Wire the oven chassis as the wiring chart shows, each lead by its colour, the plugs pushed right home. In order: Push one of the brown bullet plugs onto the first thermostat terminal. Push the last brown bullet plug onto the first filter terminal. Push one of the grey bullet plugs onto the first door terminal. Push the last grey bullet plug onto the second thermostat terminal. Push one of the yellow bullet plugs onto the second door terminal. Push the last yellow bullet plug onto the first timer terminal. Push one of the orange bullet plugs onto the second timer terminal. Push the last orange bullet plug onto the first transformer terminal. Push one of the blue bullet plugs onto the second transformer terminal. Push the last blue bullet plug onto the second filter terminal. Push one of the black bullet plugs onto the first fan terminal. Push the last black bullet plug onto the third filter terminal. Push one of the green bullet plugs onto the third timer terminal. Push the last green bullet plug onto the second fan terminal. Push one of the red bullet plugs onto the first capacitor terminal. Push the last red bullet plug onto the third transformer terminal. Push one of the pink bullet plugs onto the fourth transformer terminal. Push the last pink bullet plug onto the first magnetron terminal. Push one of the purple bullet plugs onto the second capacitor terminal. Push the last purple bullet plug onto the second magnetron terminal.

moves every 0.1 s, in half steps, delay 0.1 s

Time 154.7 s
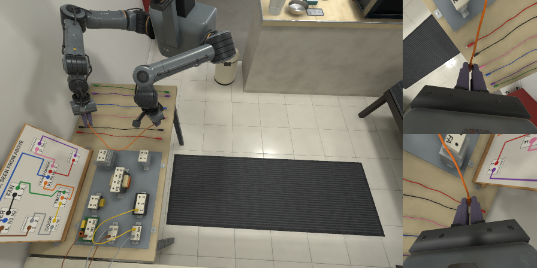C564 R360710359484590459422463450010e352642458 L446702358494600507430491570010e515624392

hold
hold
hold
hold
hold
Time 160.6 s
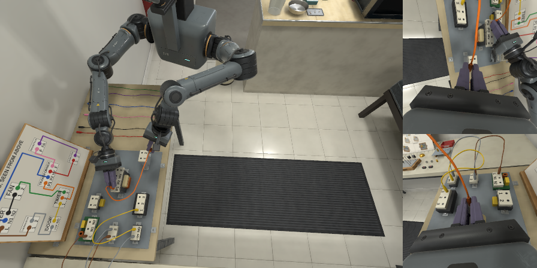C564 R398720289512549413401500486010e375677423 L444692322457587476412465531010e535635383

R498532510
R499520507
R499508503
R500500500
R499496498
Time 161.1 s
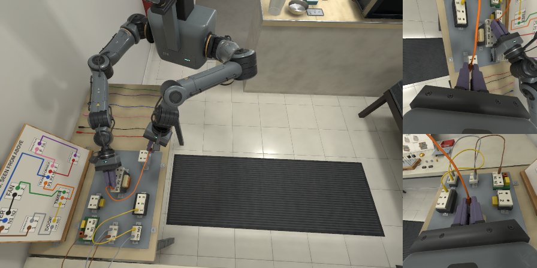C564 R398720289512550414401500486010e377676423 L444692322457587476412465531010e535635383

hold
hold
hold
R499498498
R499500498498500501513
hold
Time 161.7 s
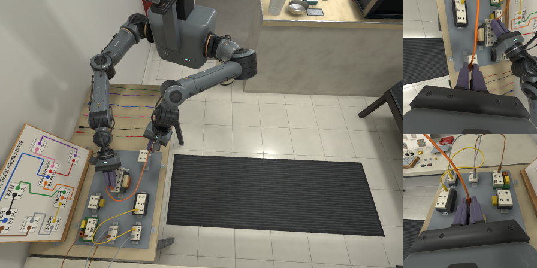C564 R398719288512552415401500486010e379676422 L444692323457587477412465531010e535635383

hold
hold
R501502502
R500494509
R496482518
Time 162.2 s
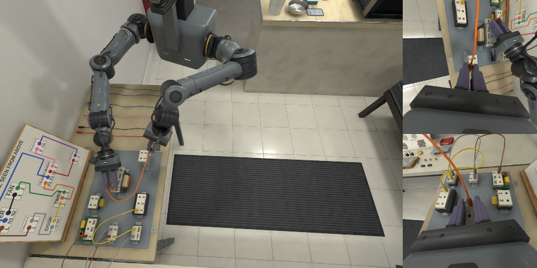C564 R398719289512551415401499486023e378676422 L444692323457587477412465531010e535635383

R494468532
R493458544e444464531
R492450558e436456542
R490450568502500499500
R489448571
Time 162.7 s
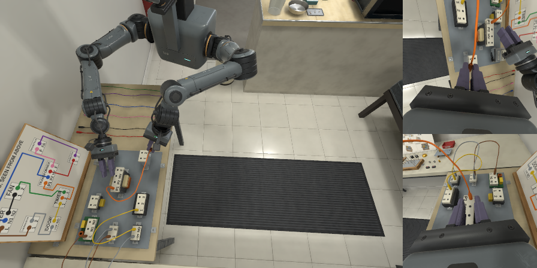C564 R396708301512551415401499486023e365668429 L444692323457587477412465531010e535635383

R490448568 L496504497498498501500
R492446558502500504500 L482524478492498502500
R493448544505500509500 L468546456486498503500
R494464523508500516500 L465556444479496504500e473526482
R496486509511500521500 L470554441472494503500
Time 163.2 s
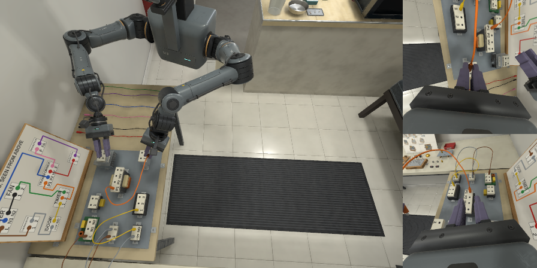C564 R394694316509553416401495486023e353658441 L439699316456584470412466532010e532638381

R499500503510500524500 L478548444468494499500
R497508499510502524500 L483542448469496496500
R496508497509502522500 L485534454470496493500
R496506497508502520500 L491528455469496491500
R496504497507502519500 L494524458469498491500
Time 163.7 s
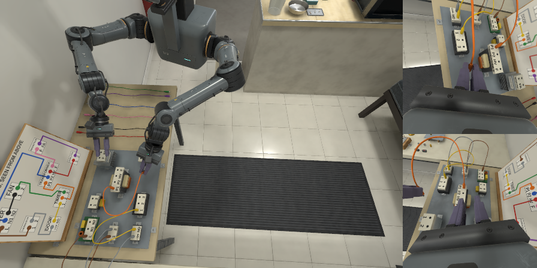C564 R393695317496562421404475485023e360651438 L433711302460574445409479537010e525644378

R497504499506502517500 L497524459469498491500
R496502502505502518500 L496528457469498489500e478532489
R496498502506502520500 L496532457472498490500
R497496504506504515500 L492534463480500492500
R497496504503504510500 L494530471488500495500e482532491
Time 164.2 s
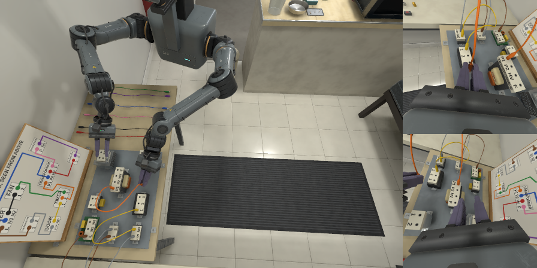C564 R392695317483564425410460485023e368647434 L432719290468560427408497539010e518651375

R499498503 L495518487
R498500501501500502500
R500500500 L500500500
hold
hold
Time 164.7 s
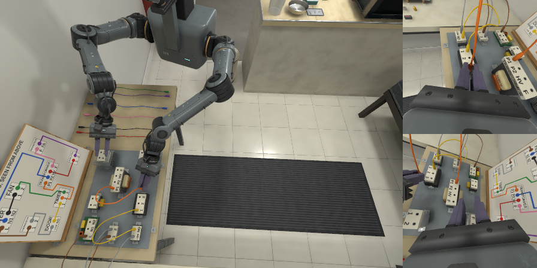C564 R392695317480564426411457486023e370646433 L431722288468558425408500539010e515655374

hold
L493504481496500502500
L485510463
L482512455496500502500
L481512458495500503500
L484514463
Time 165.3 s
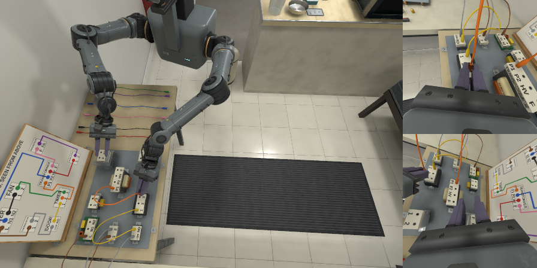C564 R392695317480564426411457486023e370646433 L428724281468556424408500539010e510660373

L487514471e474536498
L492514480e486532498
L497514490
L499512498
L500512500
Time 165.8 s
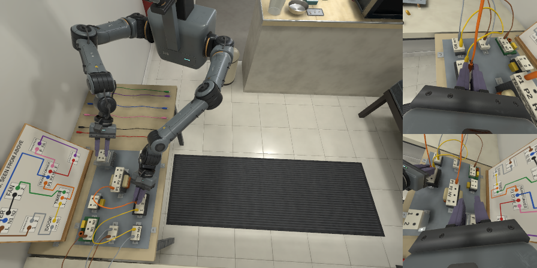C564 R392695317480564426411457486023e370646433 L426728274468554423408500539010e504668373

L501518502
L503526505
L503524505
hold
hold
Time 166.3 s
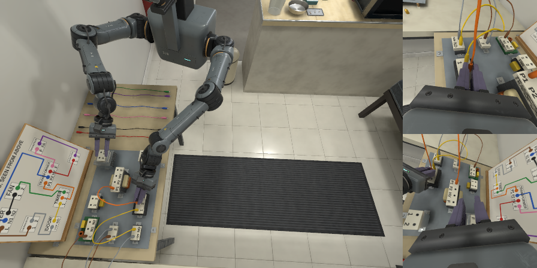C564 R392694317481564426411457486023e370646433 L425730274467553422408500539010e505669373

hold
hold
hold
hold
hold
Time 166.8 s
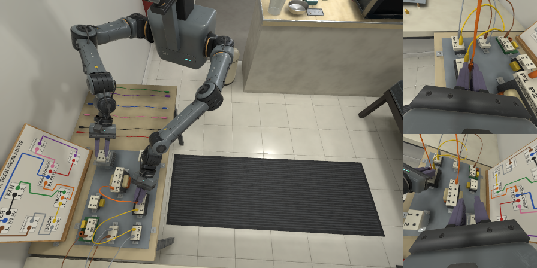C564 R392695317480564426411457486023e370646433 L425730274467553422408500539010e505669373

L503520505
L504528507
L505534509
L505536511
L505532511
hold
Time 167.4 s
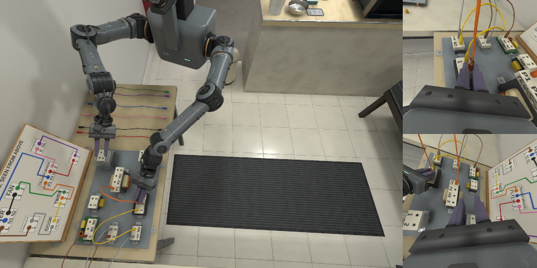C564 R392694316480564426411457486023e370646433 L425731274467551421408499538010e506670373

hold
L504520507
L501508502
L502502499
L501496497
hold
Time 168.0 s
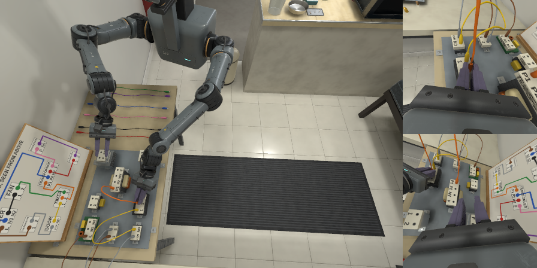C564 R392695317480564426411457486023e370646433 L425731274467554423408500539010e504670373

hold
L501498497
L502500499498500501513
L502502499
hold
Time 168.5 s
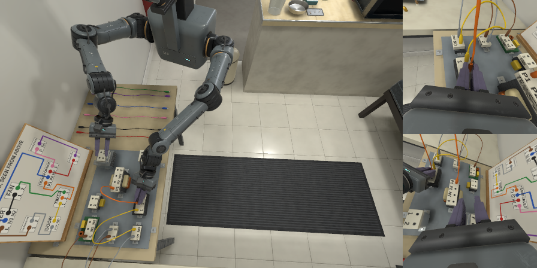C564 R392695317480564426411457486023e370646433 L425731274467554423408500539013e504670373

hold
L498500501
L502492508
L506480517
L512466528
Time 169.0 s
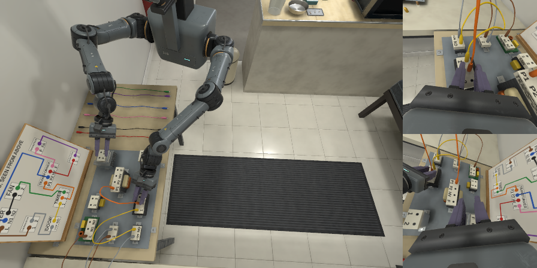C564 R392695317480564426411457486023e370646433 L426729275467554422408500539023e505669373

L518456540
L523450553
L525448561
L527446565e551444512
R499502503501498502500 L525444566502500499500e546448515
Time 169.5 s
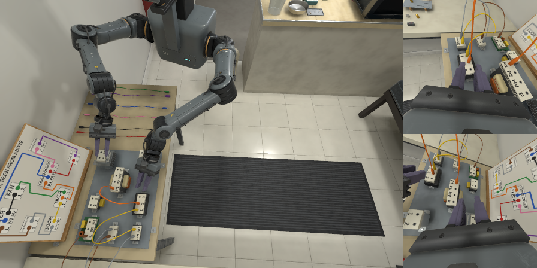C564 R392695317481564426411457486023e370646433 L432716288467554422408500539023e518657373

R490510516509490509500 L515448564507506496500
R482518531515484517500 L503456563513512495500
R479522538518482518500 L491472565517518494500
R480524535517482516500 L483490567520524492500
R479522533516484514500 L478502567522526491500
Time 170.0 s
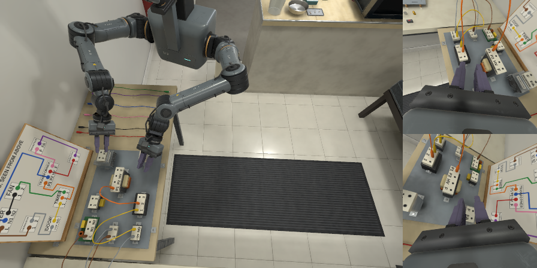C564 R388699324481570431419450470023e367644436 L433705307461562432413499549023e529646377

R481520532516486514500 L479508565522526491500
R480520531515486512500e491488514 L479510565521528489500
R481520530515486512500 L482512565521528489500
R480520531514488513500 L481514568520528490500e493490504
R480520531513488512500 L483514567520528490500e493490504
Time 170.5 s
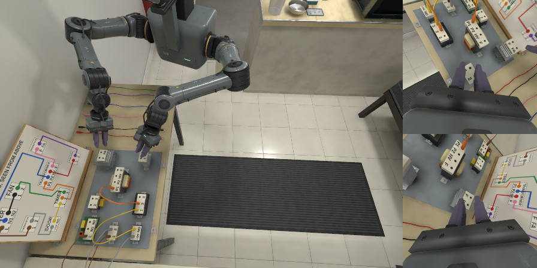C564 R382705333481578440432445451023e363642440 L427708327453579460429495571023e530643378

R479522533514488511500 L485512566520528490500e490492503
R479522533517486511500 L485510568520528490500
R477522534517486511500 L488510569519528488500
R474522538517488511500 L490512568519526488500
R474522541517488511500 L491512570520526487500
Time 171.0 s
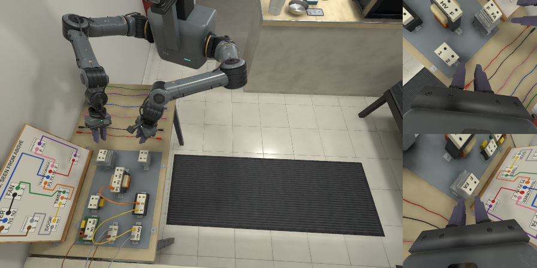C564 R377710342479583449444447436023e360641443 L424711344455588484447488584023e527642379

R473524543518486513500 L494512571520526487500
R471524544520486512500 L494510571520526486500
R469526549522484511500 L496510572520526486500
R465526554522484513500 L496508572519524484500
R466526556522484513500 L498510571518522482500
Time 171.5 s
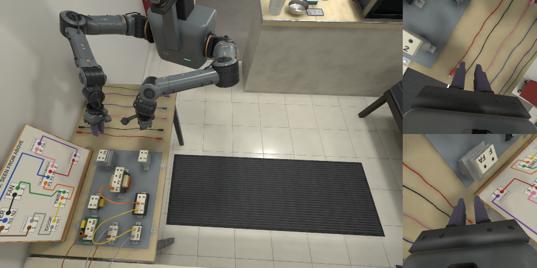C564 R369717355475589461460455420023e357640447 L423714364466593511467477591023e520640379

R471522549521486510500 L498508557515518486500
R480516535514490506500 L500506540511512490500
R489508517508496503500 L501502520505506493500
R498502505
L500500500
